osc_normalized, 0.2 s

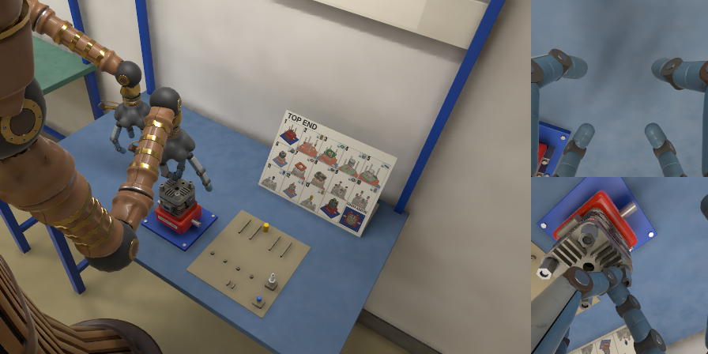R 498 117 185, 6 3 -100, 88 47 6, 0, tips 0 -8 179, 116 0 177, -7 -2 173, -116 0 177. L 499 395 116, 0 0 -100, -1 100 0, 101, tips 0 60 179, 61 0 179, 0 -60 179, -60 0 179. Base. Camera 73 -744 1108, 49 52 -69, 78 -62 9

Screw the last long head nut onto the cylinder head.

[-0.002, 0.002, -0.002, 0.036, 0.023, -0.583, 1.00, 0.000, 0.000, 0.000, 0.000, 0.000, 0.000, 0.000, 0.000, 0.000, 0.000, 0.000, 0.000, 0.000, 0.000, 0.000, 0.000, 0.000, 0.000, -0.03, 0.000, 0.000, 0.000, 0.000, 0.000, 0.000, 0.000, 0.000, 0.000, 0.000, 0.000, 0.000, -0.001, 0.002, 0.001]
